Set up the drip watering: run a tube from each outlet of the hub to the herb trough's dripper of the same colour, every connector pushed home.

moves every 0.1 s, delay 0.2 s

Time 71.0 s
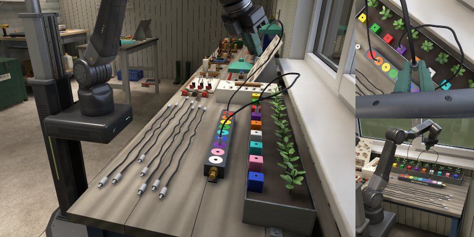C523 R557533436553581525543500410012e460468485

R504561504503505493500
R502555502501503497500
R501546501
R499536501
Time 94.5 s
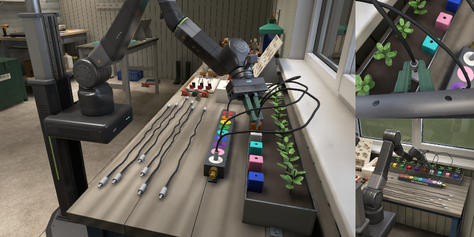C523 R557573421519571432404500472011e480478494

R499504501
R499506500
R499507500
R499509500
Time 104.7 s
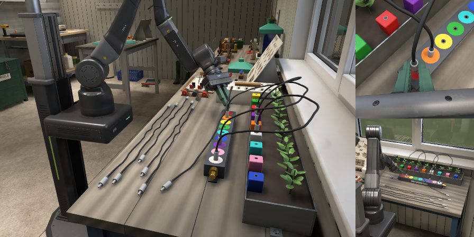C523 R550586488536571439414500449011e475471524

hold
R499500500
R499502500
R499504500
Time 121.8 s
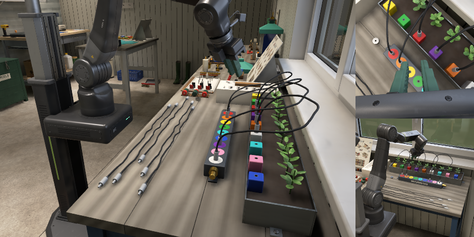C523 R543547460537589528561499421020e453461498

R448498476481487520500
R449504475480487519500
R450509474479487518500
R452514472478487517500
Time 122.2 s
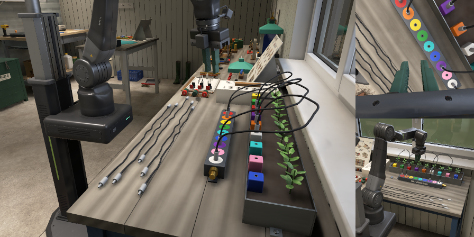C523 R522545450507600507574499433020e448458501

R453518470477487516500
R454523468477487515500
R455528466477487514500
R459535465477487512500
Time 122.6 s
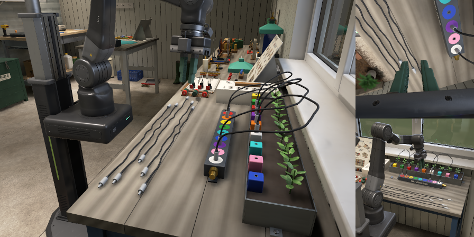C523 R502552438486596475586499448020e445457503

R463540465478488510500
R470543468481490508500
R476545472484491506500
R483543479488493504500
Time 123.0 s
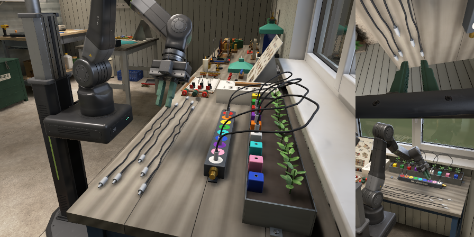C523 R486568423478581445593500463020e448459498

R488540485491495503500
R492535489495497501500
R495529492498498500500
R497516496
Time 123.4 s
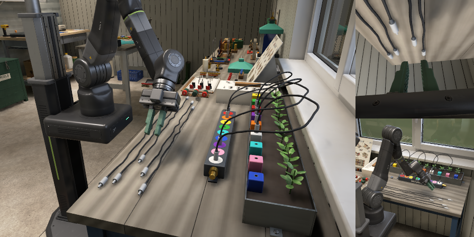C523 R480585415479571433595500470020e457466486

R499506499
R499500501
hold
hold
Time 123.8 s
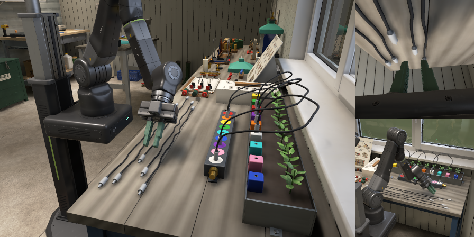C523 R480589414479571433595500470020e459468482

R498503495
R496507489
R494512484500499500500
R493514482
R493516483
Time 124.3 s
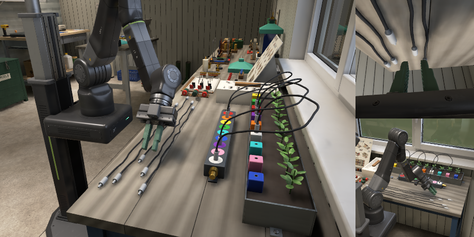C523 R478592410479571433596500471020e459471478

R495516486
R496515489
R497513492
R498509497
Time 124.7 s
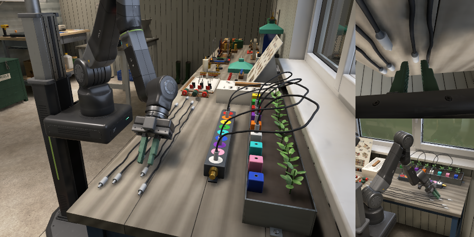C523 R476599403480571433596500471020e460476470

R499505500
R499502501
hold
hold
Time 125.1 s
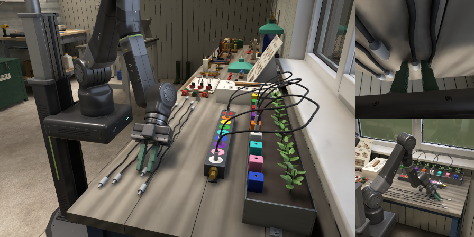C523 R476602402480571432596500471019e461478467

R499500501500500500481
hold
hold
hold
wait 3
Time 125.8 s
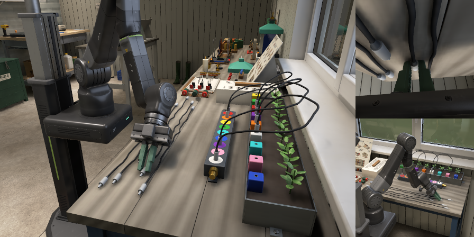C523 R475602402480571432596500471011e461478467

hold
R502489503
R504479506
R506473508503502499500
R509474509506505498500
R512475511509507497500
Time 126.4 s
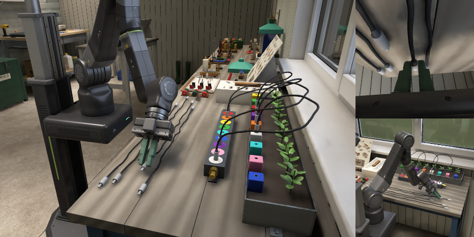C523 R477595404480572434595500470011e459473473

R515476513512508496500
R518478514514510495500
R521480515516511493500
R524481516519513491500
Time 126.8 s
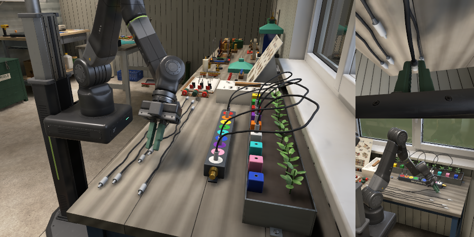C523 R483585408478583449591500459011e458468483

R526482518521515489500
R527484518521515487500
R526486516520515486500
R525488515520516485500
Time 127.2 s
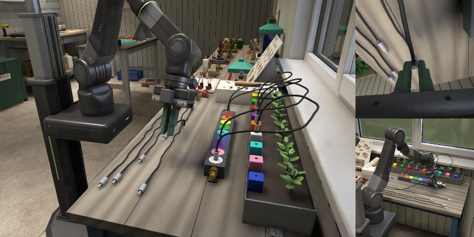C523 R495578415485596478581500442011e457466485

R524490514519516483500
R523492514518516482500
R523493514516516482500
R523495515515516481500
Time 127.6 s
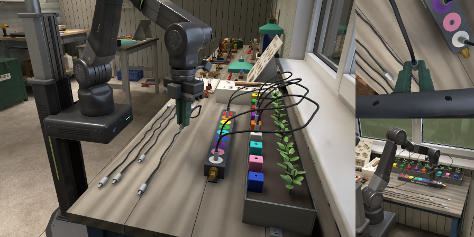C523 R506574420507600506566500425011e455467481

R524496515514516480500
R525498516513516479500
R527500517512516478500
R530505519511515478500
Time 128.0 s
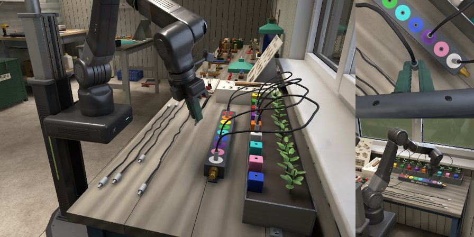C523 R517572426538590520547499412011e452466479

R531511519509514480500
R527519516506510486500
R521525512503506492500
R513527507501503496500
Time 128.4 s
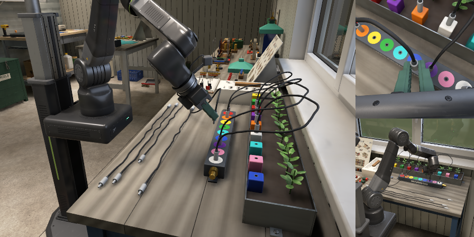C523 R530576433565573520530500405011e453468477

R506524504
R501513502
R499504502
hold
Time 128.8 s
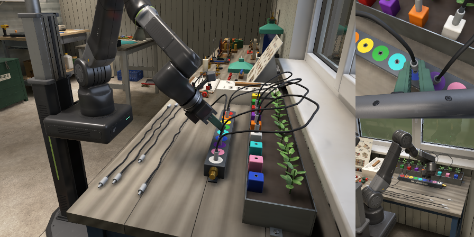C523 R534586435568571519527500404011e458472473

hold
hold
R499502501
R499505501
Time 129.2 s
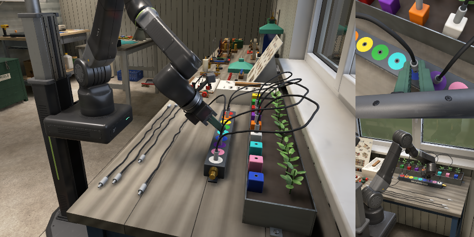C523 R534586435568571519527500404011e458472473

R499506501
R499506501
R499507501
R499508501
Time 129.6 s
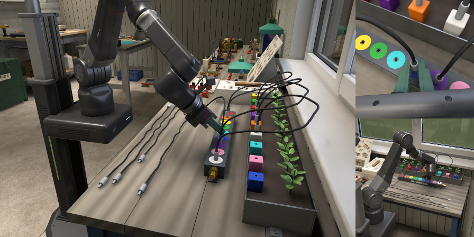C523 R534589435568571520527500404011e459474472

R499512501
R499515501
R499517501
R499520501
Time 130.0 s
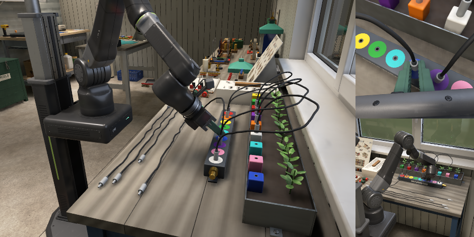C523 R534590435570569520528500404011e460475470

hold
hold
R499510501
R499505501
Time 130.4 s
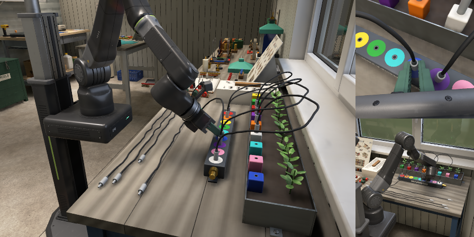C523 R534591435571568520527499404011e460476469

R499501501
R499498501
hold
hold
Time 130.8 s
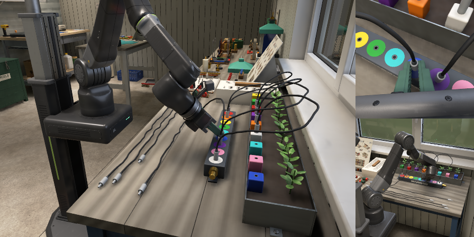C523 R534591435568570520527500404011e460475470

R499497501500500500510
R499497501500500500508
hold
hold
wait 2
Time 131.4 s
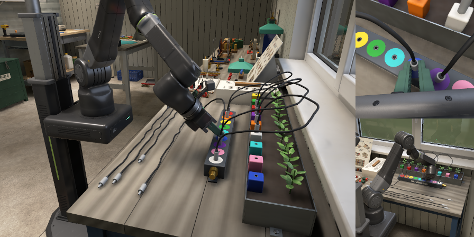C523 R534591435568570520527500404020e460475471

R498499501
R491491499
R483480497
R478467496499501501500
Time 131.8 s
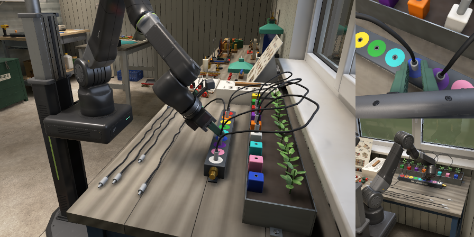C523 R533589434568570520527500404019e459474471

R476457499499502502500
R478450508498506506500
R483449517498510511500
R489455527498512513500
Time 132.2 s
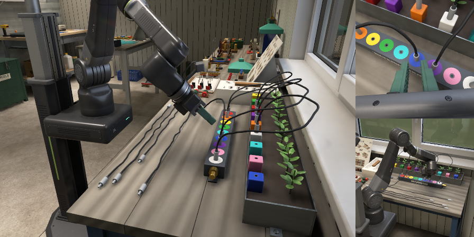C523 R523573434566573516523500403019e447464482

R493466532498513514500
R497476535498513514500
R499482536499514514500
R500488538500514514500
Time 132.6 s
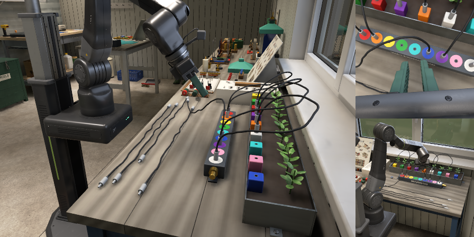C523 R520557447552585503505500400019e437455502

R500491539501515515500
R500494542502517518500
R501496544503519519500
R501499545505521520500
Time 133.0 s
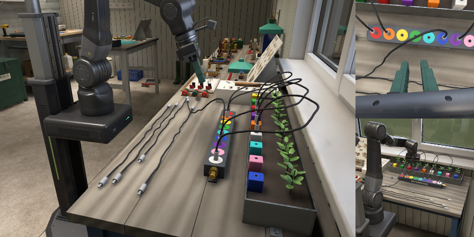C523 R521553463530595495483500401019e435453511

R501501545508521520500
R500503545509521520500
R500506546511521520500
R499508546513521519500
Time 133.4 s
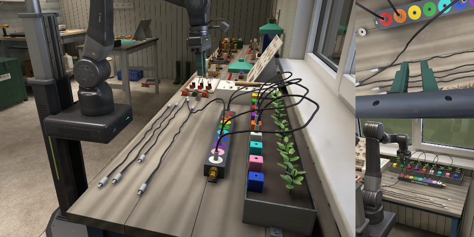C523 R522553482501600499454500411019e444455514

R499510546514521518500
R498513547515521516500
R497517548516522515500
R495522550518522514500
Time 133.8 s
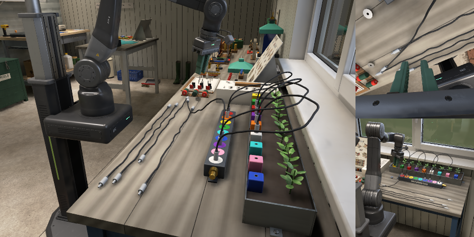C523 R522558502478595521430499429019e456459515

R495527551519521512500
R495534549518519510500
R494539545517517508500
R494540536514514506500
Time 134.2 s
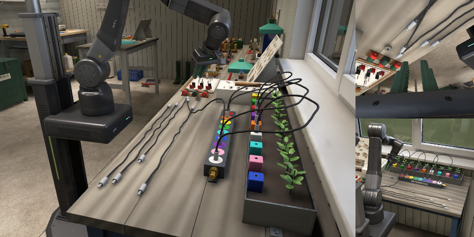C523 R520569523472582550412499452019e465464515

R495539526510511503500
R496534517506507501500
R496527511
R497515505
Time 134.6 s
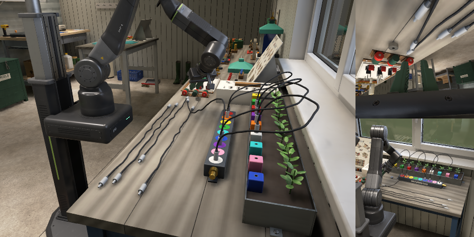C523 R518585535476571566406500466019e475471514

hold
hold
hold
hold
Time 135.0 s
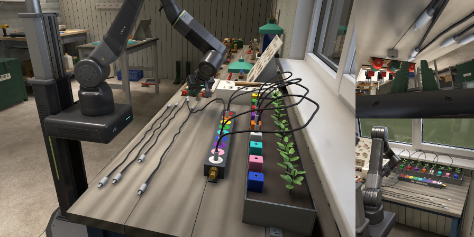C523 R518589537477571567406500467019e478472515

hold
R500500500
R500500499
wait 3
R496503506500507500497
R492507512500514500500
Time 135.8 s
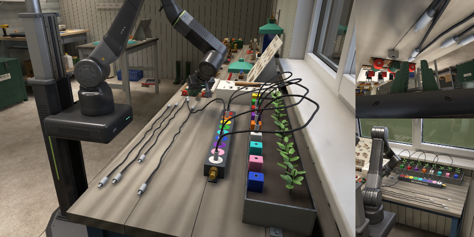C523 R518589536477571567406500467019e478472514

R490508516500521500500
R490509517500524500500
R491512519500520500500
R492515520500513499500
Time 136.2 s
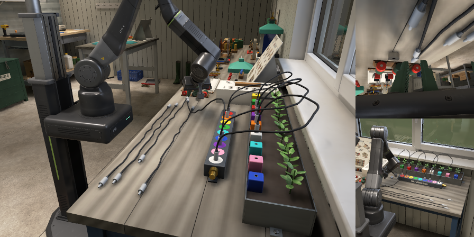C523 R516592542492571570401500489016e473469515

R495516518500507499500
R498514513
R504509506500500500500
R508506501
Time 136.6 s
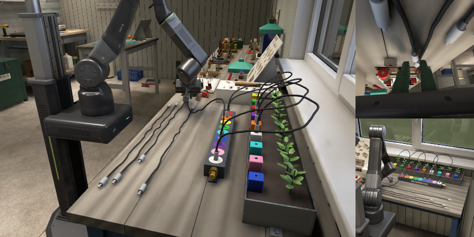C523 R513599550505571570400500507016e475471518

R506505500
R502505500500500500484
R499503500
hold
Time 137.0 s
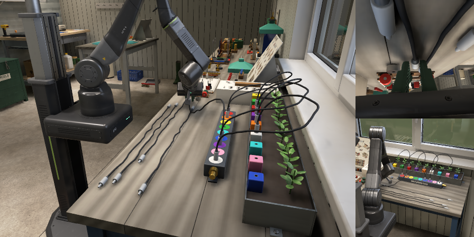C523 R516602551505571570400500506016e479473518

hold
hold
hold
R500489496
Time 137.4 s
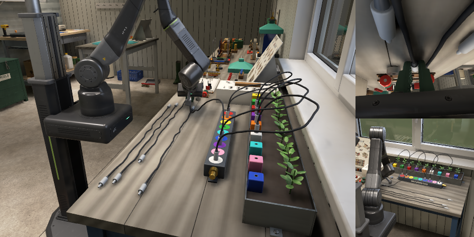C523 R516602550505571571400500506011e479473518

R500476492
R501464485
R502458478499500500500
R504454470497499500500
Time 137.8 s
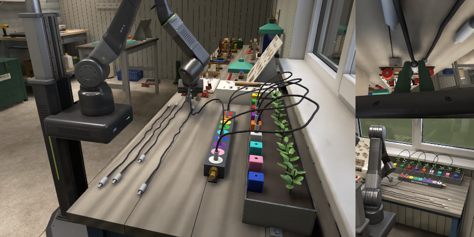C523 R516594547505571570400500507011e472468517

R506453464495499500500
R507453459492499500500
R508455457491499500500
R509457455490499501500
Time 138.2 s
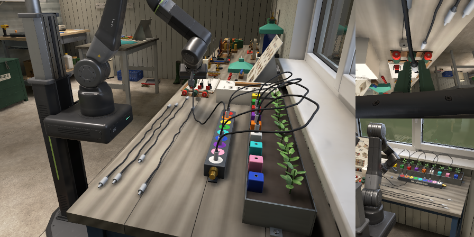C523 R518574532504576565400500506011e456460514

R509459453489499501500
R509461452487499500500
R509462451486498500500
R510464450486498500500
